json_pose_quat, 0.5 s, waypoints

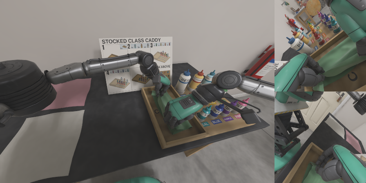R 331 -197 55, 0 -1 -100, -9 100 -1, 0, tips 16 41 123, 21 55 125, 4 55 124, -13 51 122, -28 53 109. L 499 -190 56, 0 2 -100, -8 100 2, 0, tips 14 -41 125, 22 -52 126, 4 -52 126, -13 -47 122, -28 -49 110. Base. Head -9 31. Camera 183 -14 400, 71 -13 -69, -15 -99 3
{"right": {"position": [0.331, -0.197, 0.055], "rotation": [0.001, -0.044, 0.999, -0.005], "gripper": 0.000, "thumb": [0.016, 0.041, 0.123], "index": [0.021, 0.055, 0.125], "middle": [0.004, 0.055, 0.124], "ring": [-0.013, 0.051, 0.122], "little": [-0.028, 0.053, 0.109]}, "left": {"position": [0.499, -0.190, 0.056], "rotation": [0.001, 0.041, -0.999, -0.012], "gripper": 0.000, "thumb": [0.014, -0.041, 0.125], "index": [0.022, -0.052, 0.126], "middle": [0.004, -0.052, 0.126], "ring": [-0.013, -0.047, 0.122], "little": [-0.028, -0.049, 0.110]}, "base": [0.000, 0.000, 0.000], "head": [-0.152, 0.549]}

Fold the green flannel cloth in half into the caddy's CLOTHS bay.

{"right": {"position": [0.331, -0.199, 0.063], "rotation": [0.001, -0.043, 0.999, -0.009], "thumb": [0.016, 0.052, 0.118], "index": [0.021, 0.048, 0.122], "middle": [0.005, 0.053, 0.123], "little": [-0.027, 0.053, 0.109]}, "left": {"position": [0.499, -0.192, 0.065], "rotation": [0.002, 0.041, -0.999, -0.008], "thumb": [0.017, -0.061, 0.118], "index": [0.020, -0.039, 0.121], "middle": [0.005, -0.045, 0.123], "little": [-0.028, -0.049, 0.109]}}
